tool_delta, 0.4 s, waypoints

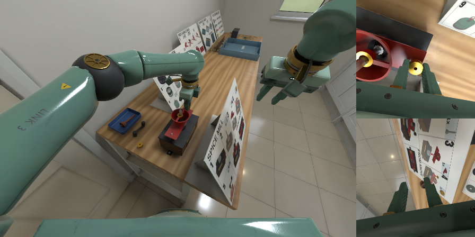R 276 238 286, 10 96 26, -93 0 38, 32. L 45 399 418, 0 100 0, 36 0 93, 25. Base. Head 0 49. Camera 1408, 0 76 65, 100 0 0

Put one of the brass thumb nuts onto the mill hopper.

R500500500 L501500507500500500475 B500500500 E501500
